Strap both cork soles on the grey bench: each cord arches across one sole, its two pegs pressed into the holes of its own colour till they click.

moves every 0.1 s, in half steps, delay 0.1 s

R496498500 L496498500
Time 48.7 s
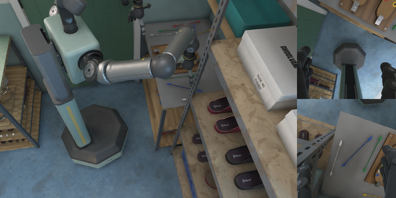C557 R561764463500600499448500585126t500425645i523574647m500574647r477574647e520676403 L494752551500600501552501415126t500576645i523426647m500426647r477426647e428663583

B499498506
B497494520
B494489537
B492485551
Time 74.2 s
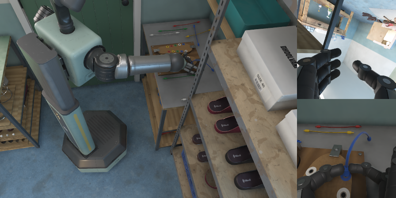C557 R591814530588536530533496406005t500487629i523589640m500510630r477586642e542725452 L334858496437506423575530441022t500521645i523481647m500481647r477481647e379779565

Rm500501500
Rt500499500
Rt500499500m500500499
Rt500495500m500504500
Rt500494500i500506495m500505500r500507495
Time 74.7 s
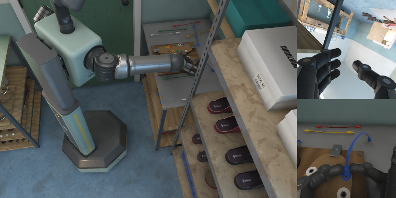C557 R590814530588536530533496406010t500485629i523589640m500513631r477588640e542725452 L334858496437506423575530441022t500521645i523481647m500481647r477481647e379779565

Ri500506496m500506500r500511492
Rt500498500i500507495m500503500r500511492
R500496498t500501500i500509493m500501500r500509493
R502496498i500507494m500499500
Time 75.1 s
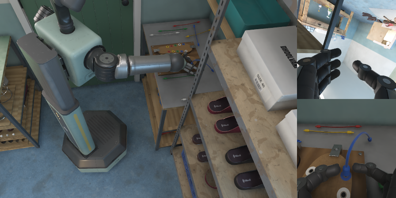C557 R591814530588536530533496406019t500481629i523597634m500518631r477599632e542725452 L334858496437506423575530441022t500521645i523481647m500481647r477481647e379779565

R502498500t500505500i500506495m500497500r500504497
R502498500t500505500m500495500
Rm500495500
Rt500503500m500495500
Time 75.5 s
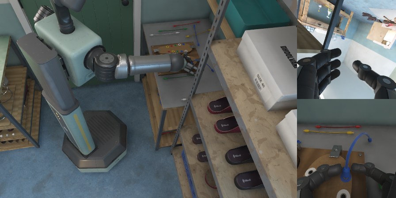C557 R591814530588536530533496406011t500485629i523602630m500514631r477601630e542725452 L334858496437506423575530441022t500521645i523481647m500481647r477481647e379779565

Rt500498500m500495500
Rt500501498m500495497
Rt500510493i500498502m500482488r500499501
Rt500519487i500495504m500473477r500496503
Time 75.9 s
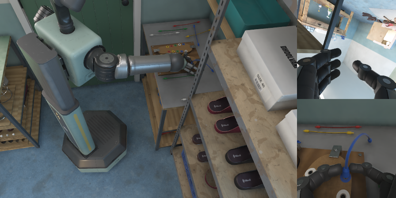C557 R591814530588536530533496406008t500485628i523602630m500510630r477601631e542725452 L334858496437506423575530441022t500521645i523481647m500481647r477481647e379779565

Rt500521484i500492507m500470473r500493506
Rt500521485m500470473r500493506
Rt500518488i500494505m500473478r500494505
Rt500516491i500493505m500475482r500493505
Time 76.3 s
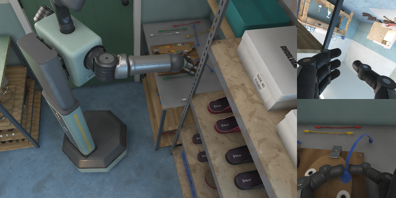C557 R591814530588536530533496406004t500488627i523595636m500509628r477594637e542725452 L334858496437506423575530441022t500521645i523481647m500481647r477481647e379779565

Rt500518488m500472478
Rt500521486m500469474
Rt500523483m500467469
R496502498
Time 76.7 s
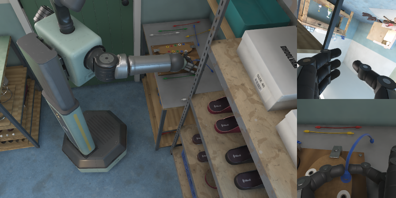C557 R591814530588536530533497406001t500490626i523586642m500508628r477587642e542725452 L334858496437506423575530441022t500521645i523481647m500481647r477481647e379779565

R494508496m500467470
R492512496
R492520496
R494526496
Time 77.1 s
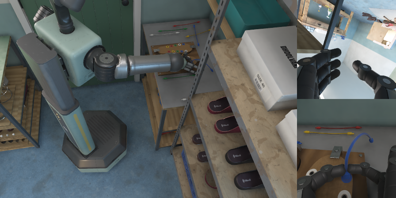C557 R591814530589535530533497406001t500490627i523586642m500508629r477586642e541726453 L334858496437506423575530441022t500521645i523481647m500481647r477481647e379779565

R494528496
R494530494
hold
hold
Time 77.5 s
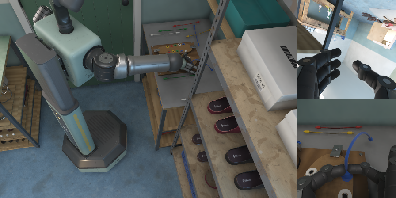C557 R591815531589535530533497405001t500490627i523586642m500508629r477586642e541727454 L334859496437507423575530441022t500521645i523481647m500481647r477481647e379779565

hold
hold
R494516494t500522484i500504498r500503498
R494504494t500517489i500504497m500472478r500504497
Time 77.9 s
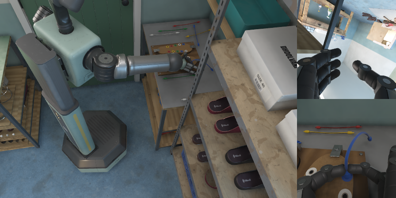C557 R591815531589535530533497406001t500490627i523587642m500508629r477587642e541727454 L334859496437506423575530441022t500521645i523481647m500481647r477481647e379779565

R494502494t500505497i500510493m500489493r500508495
R494500494t500499501i500514489m500500501r500514490
R484488489500498506500t500494501m500506501
R473474487501496516500t500490502i500508493m500511501r500509493
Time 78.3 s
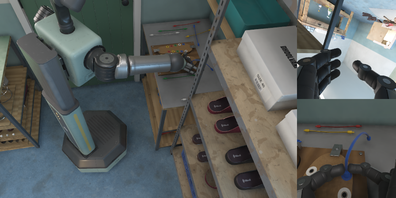C557 R590814530587538530534497406006t500487629i523598633m500510631r477595635e542725451 L334858497437506423575530441022t500521645i523481647m500481647r477481647e379779565

R469454485505500534500t500490501i500504496m500511500
R471438487504506548500t500494500i500504496m500506500r500504496e515486427
R481434487502512554500t500498500m500501500r500504496e506486458
R486436491498518556500t500501500i500502498e502482494
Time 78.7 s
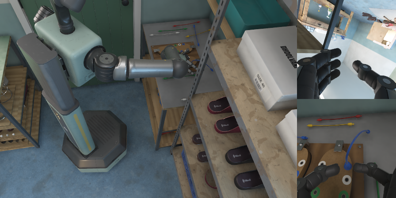C557 R583803527573562529530509405022t500479629i523599632m500519631r477599633e545721438 L334858496437506423575530441022t500521645i523481647m500481647r477481647e379779565

R490438492494524556500t500501500e499474524
R490440492492526556500e496466542
R490448494490524548500e496454550
R492456494490522538500i500503498e494446554
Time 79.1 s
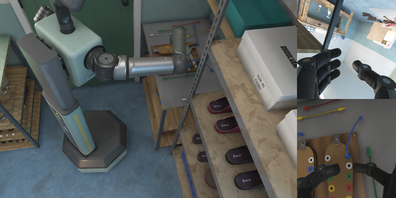C557 R581792526547587515509512401021t500480629i523598633m500518631r477598633e545714443 L334858496437506423575530441022t500521645i523481647m500481647r477481647e379779565

R494468496491516526500e490456544
R496476498493512518500i500504496e491470534
R496486498i500503497
R498494498
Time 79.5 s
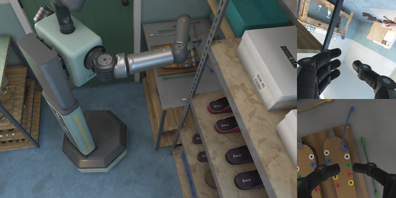C557 R581787525536593507498508400021t500480629i523601631m500518631r477598633e544706450 L334858497437506423575530441022t500521645i523481647m500481647r477481647e379779566

hold
R500498500500500500500
hold
hold
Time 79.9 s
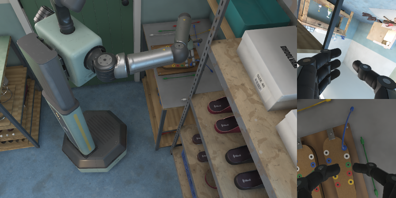C557 R581787526536593507498508400021t500480629i523602629m500518631r477598633e544706450 L334858496437506423575530441022t500521645i523481647m500481647r477481647e379779566

hold
hold
hold
B504500507
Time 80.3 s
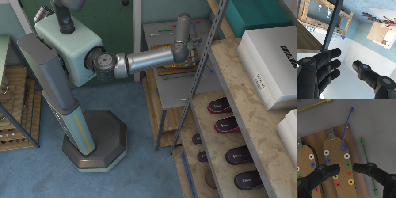C557 R581787526536593507498508400021t500480629i523602629m500518631r477598633e544706450 L334858496437506423575530441022t500521645i523481647m500481647r477481647e379779565

B511500522
B520500538
B526500551
B532501561
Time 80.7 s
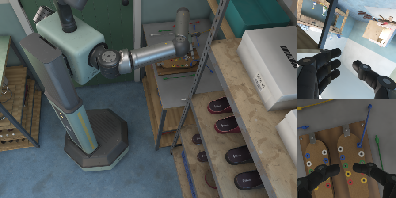C557 R578787548535593510509508401021t500480629i523602629m500518631r477598633e549706470 L336858494445506417581530449022t500521645i523481647m500481647r477481647e373779568

B535502568
B536502568
B533501566
R496496496 B529501558
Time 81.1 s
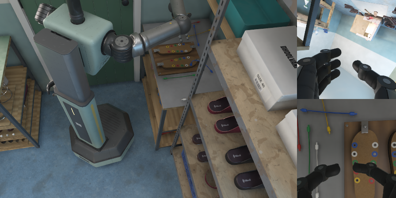C557 R568787589532593516526508404020t500480629i523602629m500518631r477598633e553706501 L339858492461506408588530464022t500521645i523481647m500481647r477481647e364779570

B523501546
B516500531
B508500516
hold
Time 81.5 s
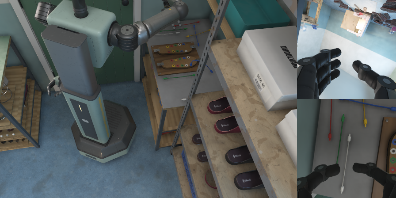C557 R556787615530593520538507408020t500480629i523602629m500518631r477598633e552706529 L341858491473506404592530476022t500521645i523481647m500481647r477481647e355779571

hold
hold
hold
hold
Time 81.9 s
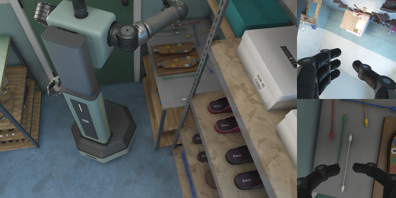C557 R556787615530593520538508408020t500480629i523602629m500518631r477598633e552706531 L341858490473506404592530476022t500521645i523481647m500481647r477481647e354779571

hold
hold
hold
hold
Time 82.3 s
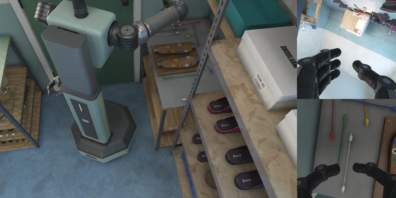C557 R556787615530593520538508408020t500480629i523602629m500518631r477598633e552706531 L341858490473506404592530476022t500521645i523481647m500481647r477481647e354779571

R484506497495504512500t500499500m500501500e489496514
R466516497491508526500e483494521
R446532496484510539500e473496533
R434550493480512549500e462500542
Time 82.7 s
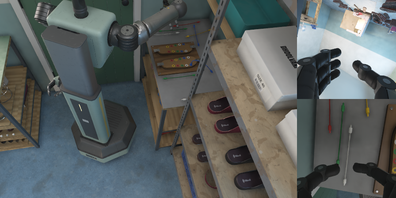C557 R551790614519597514533508406022t500479629i523602629m500519631r477598633e550706533 L341858490473506404592530476022t500521645i523481647m500481647r477481647e354779571

R428562493476516551500e452508554
R424566495474516549500e435524565
R420564495474514547500e423542567 Le504500500
R420564493476512545500e415554564
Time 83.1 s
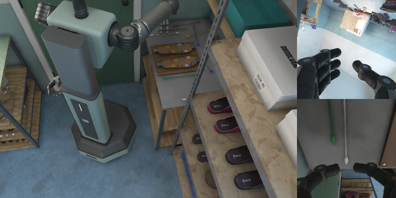C557 R534804613483598496521499402022t500479629i523602629m500519631r477598633e540707543 L341858490473506404592530476022t500521645i523481647m500481647r477481647e354779572

R436560493483510533500e424556549
R456558494489506520500e435562533
R476544495496502510500
R488534493
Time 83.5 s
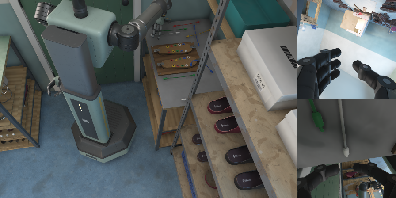C557 R521818612462591486516491402022t500479629i523602629m500519631r477598633e523721555 L341858490473506404592530476022t500521645i523481647m500481647r477481647e354779571

R498516494
R500504496
hold
hold
hold
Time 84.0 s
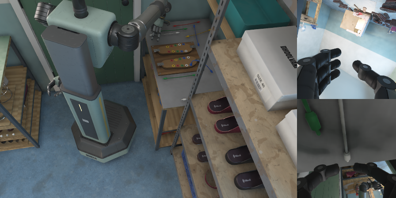C557 R521821612461591486516491402022t500479629i523602629m500519631r477598633e522723555 L341858490473506404592530476022t500521645i523481647m500481647r477481647e354779571

hold
R500498494
R500498492
hold
hold
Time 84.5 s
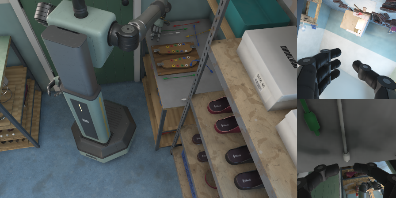C557 R521821611461591486516491402022t500479629i523602629m500519631r477598633e523723554 L341858490473506404592530476022t500521645i523481647m500481647r477481647e354779571

R498496496
hold
R498500494500502500500
R496504492
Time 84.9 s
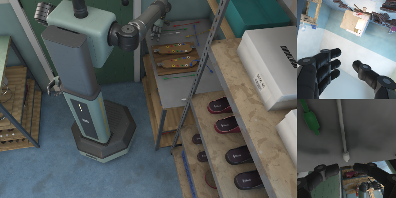C557 R521821611461591486516491402022t500479629i523602629m500519631r477598633e524723554 L341858490473506404592530476022t500521645i523481647m500481647r477481647e354779571

R494506492
R492508492500502502500
R492508492
R496508494
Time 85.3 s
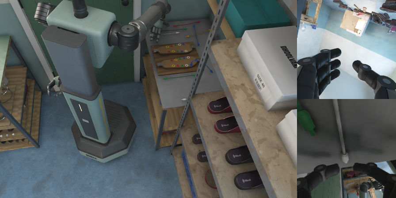C557 R520823610460591486514491401022t500479629i523602629m500519631r477598633e525724553 L341858490473506404592530476022t500521645i523481647m500481647r477481647e354779571

R498508496
R498510496
R500510496
R500510496
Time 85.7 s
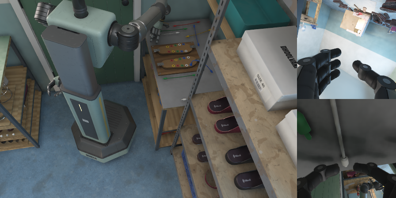C557 R520825610460591486514491401022t500479629i523602629m500519631r477598633e524725554 L341858490473506404592530476022t500521645i523481647m500481647r477481647e354779571

R498510496
R498508498
R500508498
R500510496
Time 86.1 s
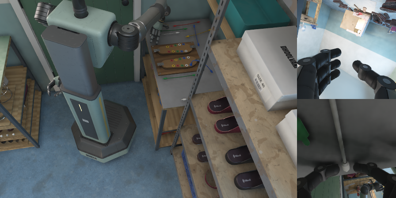C557 R520827611460591486515492401022t500480628i523602629m500519631r477598633e522727554 L341858490473506404592530476022t500521645i523481647m500481647r477481647e354779571

R500496496
R500496494
hold
hold
